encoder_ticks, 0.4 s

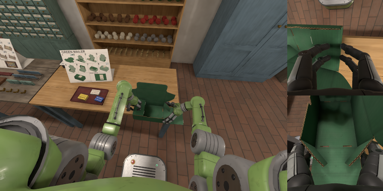R joints 13 -12 77 7 74 -102 11, 477 -120 37, 1 68 -73, 100 -1 0, 126, tips 18 -79 144, 18 84 141, -18 77 145, -18 -78 145. L joints -5 -20 63 61 54 -124 -41, 472 115 87, 5 -19 -98, 3 98 -19, 25, tips 18 20 147, 18 -21 143, -18 -20 145, -18 21 147. Torso joints 748. Base. Camera 93 6 804, 57 7 -82, 12 -99 0
2196,1908,2922,2127,2886,885,2170,126,18,-79,144,18,84,141,-18,77,145,-18,-78,145,1990,1815,2763,2740,2661,640,1579,25,18,20,147,18,-21,143,-18,-20,145,-18,21,147,748,0,0,2048

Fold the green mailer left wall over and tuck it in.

2197,1904,2931,2127,2889,879,2175,126,18,-78,144,18,77,145,-18,77,145,-18,-77,145,1964,1794,2766,2772,2615,656,1592,14,18,13,144,18,-16,145,-18,-14,145,-18,9,143,745,0,0,2048
